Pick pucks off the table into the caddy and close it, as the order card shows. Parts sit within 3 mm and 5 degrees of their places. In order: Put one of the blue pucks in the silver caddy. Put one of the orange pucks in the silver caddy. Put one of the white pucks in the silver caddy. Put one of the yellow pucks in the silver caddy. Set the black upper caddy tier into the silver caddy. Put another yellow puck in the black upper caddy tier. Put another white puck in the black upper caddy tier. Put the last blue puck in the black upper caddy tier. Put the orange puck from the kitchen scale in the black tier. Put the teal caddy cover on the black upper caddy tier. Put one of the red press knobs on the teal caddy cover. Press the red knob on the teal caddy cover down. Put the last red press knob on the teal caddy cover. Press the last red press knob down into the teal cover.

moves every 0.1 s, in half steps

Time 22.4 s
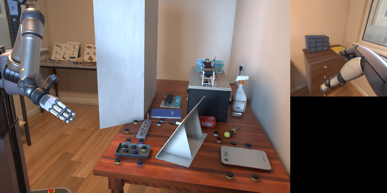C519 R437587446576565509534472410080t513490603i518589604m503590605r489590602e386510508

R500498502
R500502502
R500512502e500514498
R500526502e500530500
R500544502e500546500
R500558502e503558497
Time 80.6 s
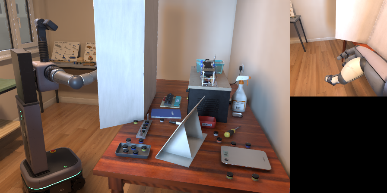C519 R420633734455571554577500564034t513507605i513571605m505537562r492534555e391606625

B538529511
B541532512
B545534514
B548537515
B551539516
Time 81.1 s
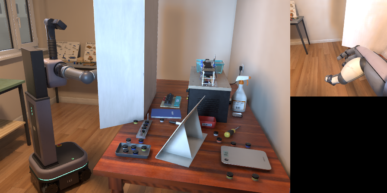C519 R425633768452571552573500568034t513507605i513571605m505537562r492534555e401606656

B553541516
B555543517
B557545517
B559546518
B560546518
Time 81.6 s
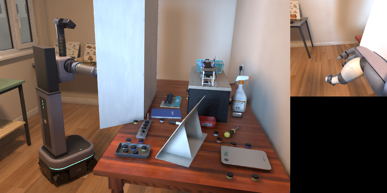C519 R429633813449571548569500573034t513507605i513571605m505537562r492534555e412606698

B560547519
B560547519
B561547518
B560547518
B559546518
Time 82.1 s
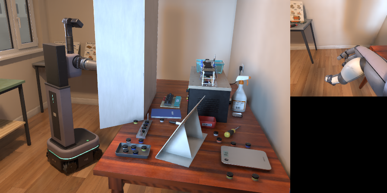C519 R430633860446571545564500577034t513507605i513571605m505537562r492534555e420606745

B558545518
B557544517
B555543517
B552541516
B550538515
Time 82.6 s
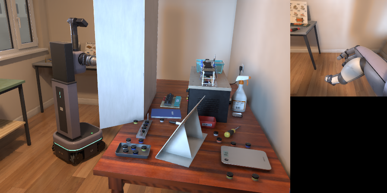C519 R428633903443571541559500581034t513507605i513571605m505537562r492534555e425606788

B547536514
B544534514
B540531513
B536528511
B532525510
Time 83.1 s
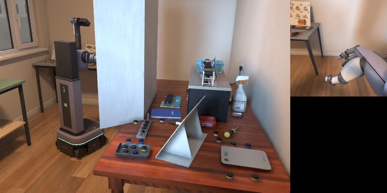C519 R425633935441571539555500583034t513507605i513571605m505537562r492534555e428606821

B529521508
B524518507
B520515506
B515511505
B510507503
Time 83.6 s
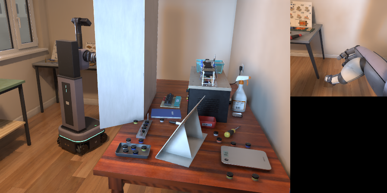C519 R423633951440571537553500585034t513507605i513571605m505537562r492534555e428606839

B505504501
B503501499
B506500495
B513501490
B521502484
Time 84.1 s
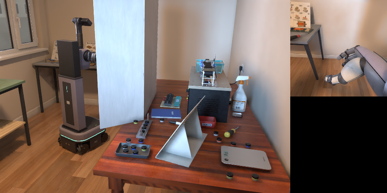C519 R425632952441571539555500584034t513507605i513571605m505537562r492534555e429606841

B528502479
B534502473
B540502469
B546503464
B551503460
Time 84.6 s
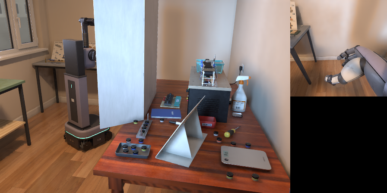C519 R443633958446571545564500577034t513507605i513571605m505537562r492534555e434606847

B556503456
B561503453
B565503450
B568502447
B571502445
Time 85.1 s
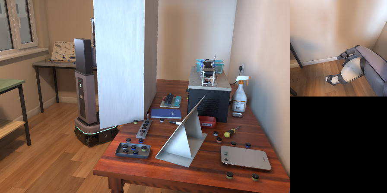C519 R474633963455571554577500564034t513507605i513571605m505537562r492534555e445606855

B573502443
B574503442
B575503441
B576503441
B576502441
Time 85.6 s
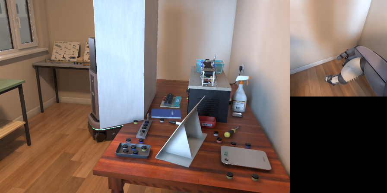C519 R511633961467571562588500547034t513507605i513571605m505537562r492534555e459606862

B574502442
B572502444
B569503446
B567503448
B563503451
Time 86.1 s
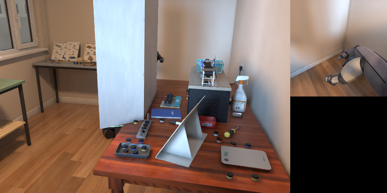C519 R544633952480571568596500528034t513507605i513571605m505537562r492534555e473606865

B559503454
B554503458
B549502462
B544502466
B538502470
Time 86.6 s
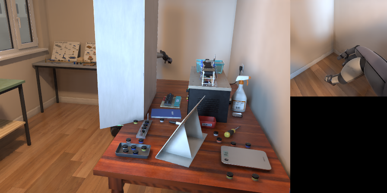C519 R567633942490571570599500514034t513507605i513571605m505537562r492534555e485606866

B531502475
B524502481
B518502486
B511501492
B504500496
